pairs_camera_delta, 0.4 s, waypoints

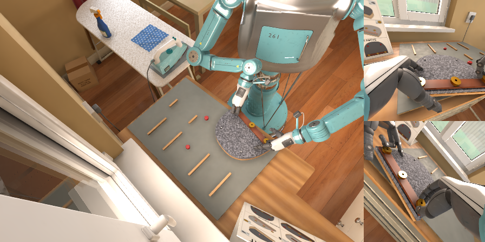R 277 -58 1103, 12 46 88, -59 74 -31, 19, tips 16 29 124, 23 64 125, 6 62 124. L 374 81 1029, -38 -10 92, 69 -70 21, 71, tips 15 13 123, 15 -104 124, 7 -43 74. Base. Camera 1043, -12 -46 -88

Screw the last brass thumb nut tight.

R: position x=+1 y=+2 z=-2 rotation rx=+1.6 ry=+6.4 rz=+11.9 grip=-15 thumb thumb_x=+0 thumb_y=+7 thumb_z=-2 index index_x=+0 index_y=-4 index_z=-1 middle middle_x=+0 middle_y=-3 middle_z=-1 | L: position x=+4 y=+3 z=+10 rotation rx=+1.3 ry=+0.3 rz=-0.2 grip=+2 thumb thumb_x=+0 thumb_y=+0 thumb_z=+0 index index_x=+0 index_y=-2 index_z=-1 middle middle_x=-1 middle_y=-2 middle_z=+7 | base forward=+0 left=+0 turn_left=+0.0
